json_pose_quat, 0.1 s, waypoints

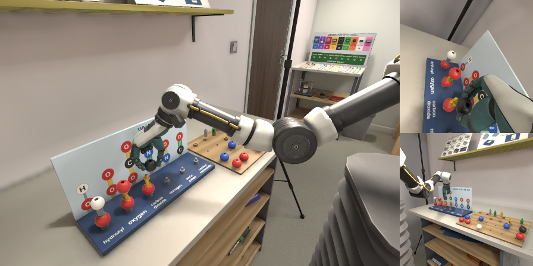R 658 -60 141, -1 0 -100, 84 54 -1, 29, tips 15 25 124, 24 69 125, 7 70 125, -10 42 56, -22 42 50. Base. Camera 338 391 520, 29 -84 -46, -95 -32 -2
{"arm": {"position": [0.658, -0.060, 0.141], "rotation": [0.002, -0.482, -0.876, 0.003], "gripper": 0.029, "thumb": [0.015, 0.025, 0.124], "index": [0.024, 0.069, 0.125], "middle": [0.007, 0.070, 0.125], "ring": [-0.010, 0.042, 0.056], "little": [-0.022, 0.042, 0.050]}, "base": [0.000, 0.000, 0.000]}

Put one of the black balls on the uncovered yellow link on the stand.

{"arm": {"position": [0.668, -0.046, 0.140], "rotation": [0.000, -0.484, -0.875, 0.001], "gripper": 0.015, "thumb": [0.018, 0.053, 0.114], "index": [0.022, 0.054, 0.121], "middle": [0.006, 0.054, 0.119]}}
